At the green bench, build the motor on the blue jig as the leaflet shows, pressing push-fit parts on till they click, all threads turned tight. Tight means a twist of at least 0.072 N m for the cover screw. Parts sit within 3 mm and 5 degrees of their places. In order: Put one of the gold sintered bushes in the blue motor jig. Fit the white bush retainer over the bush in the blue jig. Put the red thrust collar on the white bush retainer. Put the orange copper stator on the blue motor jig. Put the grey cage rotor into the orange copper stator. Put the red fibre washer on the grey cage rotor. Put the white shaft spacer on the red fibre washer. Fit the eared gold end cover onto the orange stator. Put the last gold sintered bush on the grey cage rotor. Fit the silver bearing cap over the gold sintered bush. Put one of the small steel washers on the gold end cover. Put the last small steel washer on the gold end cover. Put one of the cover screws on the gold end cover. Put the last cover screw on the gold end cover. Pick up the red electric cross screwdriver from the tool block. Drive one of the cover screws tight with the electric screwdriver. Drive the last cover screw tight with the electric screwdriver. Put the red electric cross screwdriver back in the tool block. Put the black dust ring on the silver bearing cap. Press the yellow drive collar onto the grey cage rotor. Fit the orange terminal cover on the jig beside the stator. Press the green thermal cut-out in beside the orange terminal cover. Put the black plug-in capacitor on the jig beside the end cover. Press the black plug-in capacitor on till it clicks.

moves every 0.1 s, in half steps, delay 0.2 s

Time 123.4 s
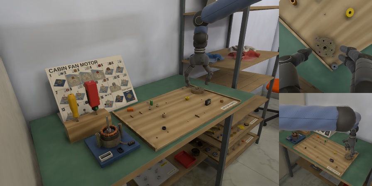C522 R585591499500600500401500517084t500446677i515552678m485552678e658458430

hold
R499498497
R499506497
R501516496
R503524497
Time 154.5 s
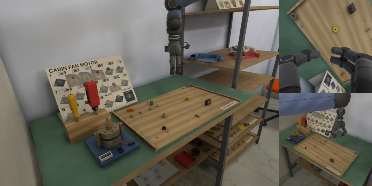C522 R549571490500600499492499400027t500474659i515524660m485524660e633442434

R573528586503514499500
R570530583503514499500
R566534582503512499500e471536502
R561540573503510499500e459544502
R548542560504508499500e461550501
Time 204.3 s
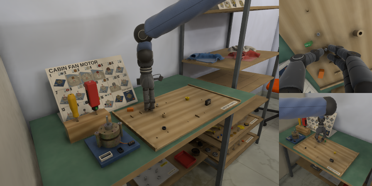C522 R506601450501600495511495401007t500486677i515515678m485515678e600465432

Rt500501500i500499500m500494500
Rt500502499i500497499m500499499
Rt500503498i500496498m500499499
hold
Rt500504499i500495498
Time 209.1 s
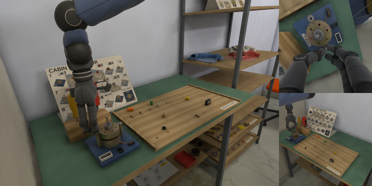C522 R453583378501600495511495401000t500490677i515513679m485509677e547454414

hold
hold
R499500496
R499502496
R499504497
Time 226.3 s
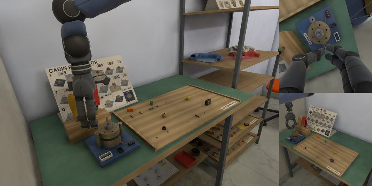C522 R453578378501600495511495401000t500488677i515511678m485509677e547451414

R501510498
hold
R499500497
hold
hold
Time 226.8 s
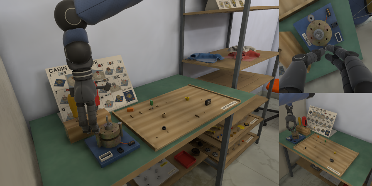C522 R453582378500600495511495401000t500488677i515511678m485509677e547453414

R501498498
R501500498500498500500
hold
R501500498
hold
R499500496
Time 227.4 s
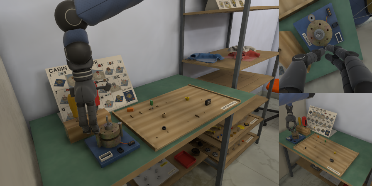C522 R453583379500600495512495401000t500488677i515511678m485509677e547453414

R499500496
Rt500503499i500497499
hold
hold
hold
R501500498
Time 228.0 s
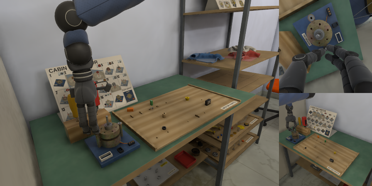C522 R453583378500600495512495401000t500488677i515512678m485509677e547453414

R501500496
hold
hold
R501498496
hold
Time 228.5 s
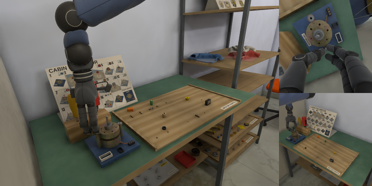C522 R453583378500600495512495401000t500488677i515512678m485509677e547454414

R501498496
hold
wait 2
R499496496
hold
R499498496
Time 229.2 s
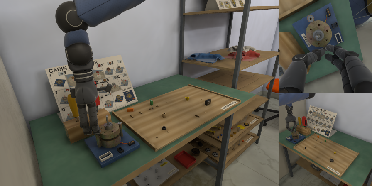C522 R454583378500600495512495401000t500488677i515512678m485509677e547454414

hold
hold
R499500497
hold
hold
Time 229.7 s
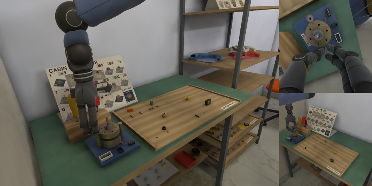C522 R454583378500600495512495401000t500488677i515512678m485509677e547454414

hold
hold
hold
hold
R501498498
R501500498
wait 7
R499500497
hold
hold
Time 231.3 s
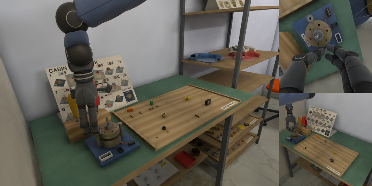C522 R454584378500600495512495401000t500488677i515512678m485509677e547454414

hold
Rt500501500i500498500
Rt500499500i500499500
Rt500498500i500501500m500502500
Rt500497500i500503500m500503500
Rt500497500i500504500m500504500
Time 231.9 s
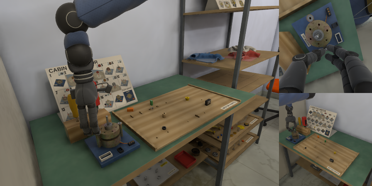C522 R453584378500600495512495401001t500487677i515513679m485509677e547454414

hold
Rt500498500i500500499m500503501
hold
hold
Rm500501500
hold
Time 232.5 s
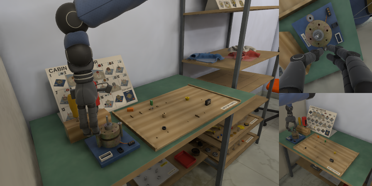C522 R453584378500600495512495401009t500483677i515515678m485515678e547454414

hold
R501486498
R504476499
R508474507
R509482510
R506488507
hold
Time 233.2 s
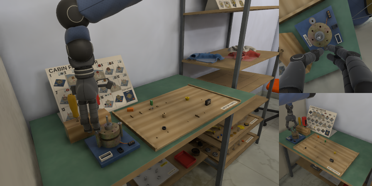C522 R455580380500600495511495401009t500483677i515515678m485515678e549451415

hold
hold
hold
Ri500501501m500501500
Rt500489504i500511504m500511504
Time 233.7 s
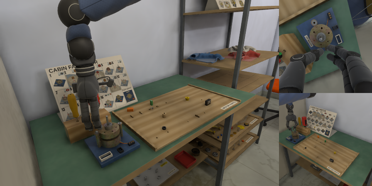C522 R455579380500600495512495401009t500483677i515515678m485515678e550451415

Rt500469507i500535507m500535507
Rt500441504i500559503m500553504
Rt500441497i500561496m500562496
Rt500455492i500543493m500544493
Rt500478493m500524494
hold
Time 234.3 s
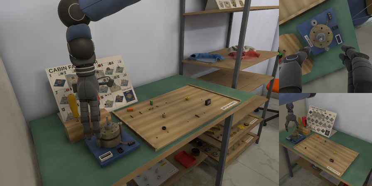C522 R455579380500600495512495401115t500430683i515569684m485566684e550451415

Rm500503499
hold
R499492497
R499486497t500505501i500496500m500496500
R501482498t500513501i500489500m500488500
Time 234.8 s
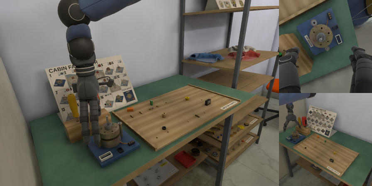C522 R455579380500600495512495401152t500408676i515590678m485590678e550451415

R504480501t500512500i500489500
R510480508500498500500t500509499i500490499m500490499
R513484516500496500500t500507499i500490499m500490499
R518490521500496500500t500506500i500490500m500489500
R519494524500496500500t500506500i500489500m500488500
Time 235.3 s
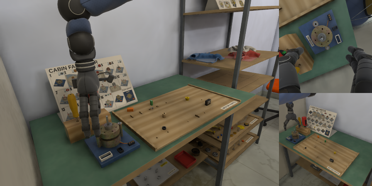C522 R457575381500600495513495401131t500422677i515576678m485576678e552448417

R523498525500494500500t500507500i500488500m500488500
R524500528500494500500t500507500i500489500m500488500
R526504533500492500500t500508500i500488500m500488500
R528508534501490498500t500508500i500488500m500488500
R531510537503490499500t500509500i500488498m500488496
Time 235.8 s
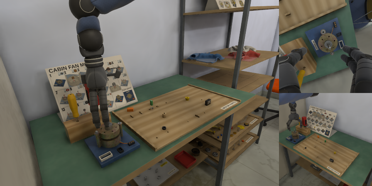C522 R463575389500600495518495402103t500433677i515559678m485557678e559447421

R531508537502490501500t500509500i500488492m500488490
R531508537502490501500t500509499i500488486m500489487
R532510541502490501500t500509500i500488485m500497503
R531510539500488500500t500511494i500489489
R531510537500488500500t500512489i500490495m500505508
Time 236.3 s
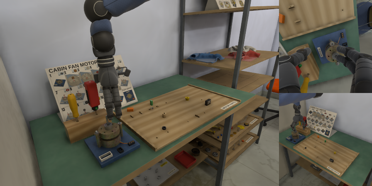C522 R471578400501600496527496404070t500446676i515538667m485539668e568447424

R531508537502488501500t500512485i500491499m500501502
R532510535502488501500t500512487i500488500e525494507
R531508537502488501500t500509492i500495500e526494510
R531508537502488501500t500506497i500495500
R531506539502488501500t500503500i500496500
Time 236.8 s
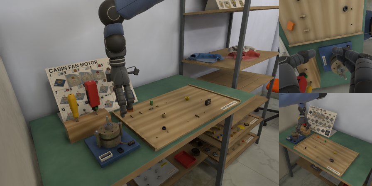C522 R480581411501600497538497408046t500465660i515522660m485546677e576446427

R532512535501486498500t500503500
R531510537500486500500t500503500
R531508539502488501500t500504500
R533508538502488501500t500508500
R530508534502488501500t500505500
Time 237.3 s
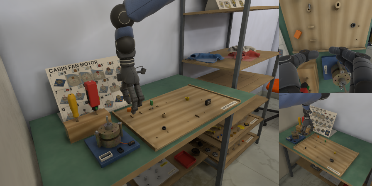C522 R487584420501600497548497412038t500471658i515518660m485546677e582446429

R531510537502488501500t500502500e523500506
R531510537502488501500t500501500e521496506
R529508536502488501500t500500501
R531508537500488500500
R533508538500488500500t500501500
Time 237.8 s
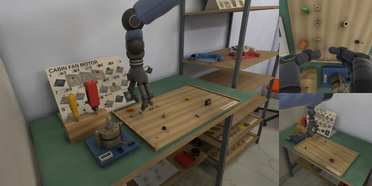C522 R497587432501600499559499419032t500477658i515517660m485546677e590444431

R531508537502490501500
R529508536502490501500
R526508533502492501500
R525510530502494501500
R524512528500494500500t500497500m500499500
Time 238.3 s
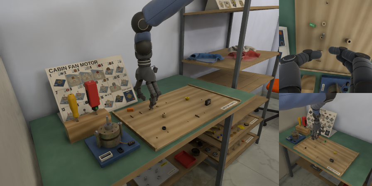C522 R505590443500600499567499426031t500478659i515517660m485546677e597445433

R521514523500494500500t500497499i500499499m500498500
R518514520502494501500t500501500i500501500m500493489
R513514516502496501500t500502500i500501500m500489483
R510514512m500490485
R508514507500498500500m500490493e496512501
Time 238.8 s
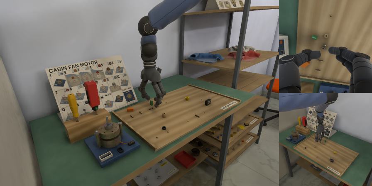C522 R511594450500600499570500429031t500476658i515517660m485542675e600447433

R506514502m500490498e493510502
R500512500502498501500t500501500m500487500
R501510498t500502500m500489500
Rt500503500m500495500
R501498498500500500500t500499500i500499500m500500499
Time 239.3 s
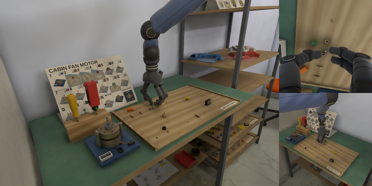C522 R512599452500600500572500430020t500478659i515518660m485523660e600449433

Rt500500499i500498499m500500499
Ri500499500m500499500
R499498497t500501500m500497500
R499508497t500501500m500498500
R499518496500502500500t500501500i500499500
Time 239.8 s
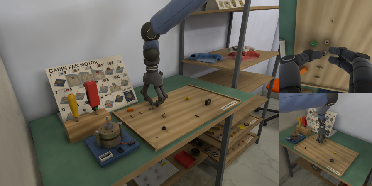C522 R513600452500600500572500431016t500480658i515517660m485519660e600449433

R499524496500504500500t500501500i500501500
R499524497i500501500
R501520498
R501512498
hold
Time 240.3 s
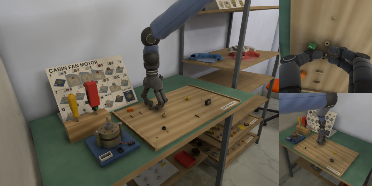C522 R512606452500600499571500429015t500481658i515518660m485518660e598454433

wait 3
R499500496
hold
R499500496t500500501
Rt500504501i500496501m500496501
hold
Rt500504500i500495500m500495500
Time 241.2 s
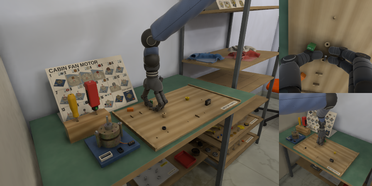C522 R512607452500600500571500429013t500482658i515517660m485517660e598454433

Rt500504500i500495500m500495500
R501500498i500495500m500495500
Rt500503500i500495500m500495500
R501498496t500503500i500496500m500495500
Rt500499500i500501500m500500499
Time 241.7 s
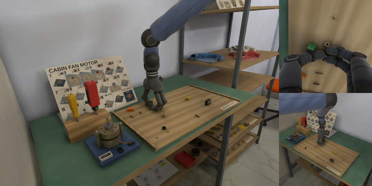C522 R512607452500600500571500429000t500487658i515510660m485510660e598454433

Rt500501499i500500499m500499499
Rt500501498
Rt500502499i500498499m500498499
hold
R499500497
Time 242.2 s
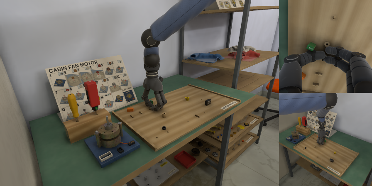C522 R513607452500600500571500429000t500488657i515509659m485509660e598454433

Ri500499500
R501498498
hold
hold
hold
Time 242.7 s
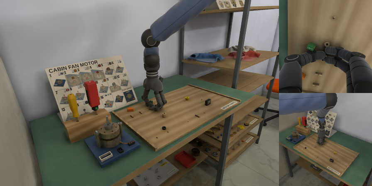C522 R513607452500600500571500429000t500488657i515508659m485509659e598455433

R499492497
R499488496
R503484492
R507486486m500499500
R511488481
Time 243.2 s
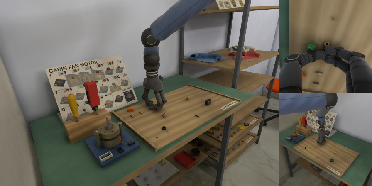C522 R513605452500600500571500429000t500489657i515508659m485508659e599453433

R512494479
R509500482
R508506484
R506508489
R502508494
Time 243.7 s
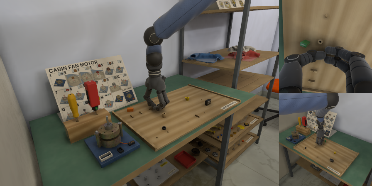C522 R516605447500600500571500429000t500489657i515507659m485507659e602453434

hold
hold
hold
Rt500499500i500501500m500501500
Rt500496501i500505501m500505501
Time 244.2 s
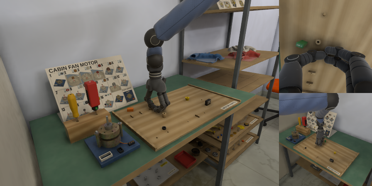C522 R516607447500600500571500429000t500489657i515507659m485507659e602454434

Rt500493501i500509501m500509501
Rt500493501i500509501m500509501
hold
hold
hold
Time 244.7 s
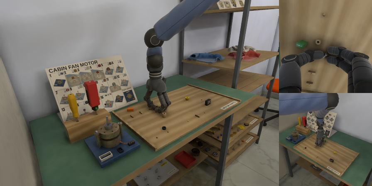C522 R516607447500600500571500429012t500482658i515517660m485516660e602454434

Rt500499501
R499498497
Rt500499501
hold
Rt500498501
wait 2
R499496497
R501496498501506498500t500498501
R503496499501518498500
R505496498500526500500t500499500
R507496498500530500500t500501500
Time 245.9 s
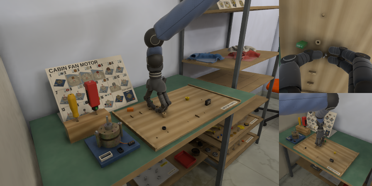C522 R516606447500600500566500425015t500480659i515518660m485517660e603455434

R507498498500524500500
hold
R499498497
hold
hold
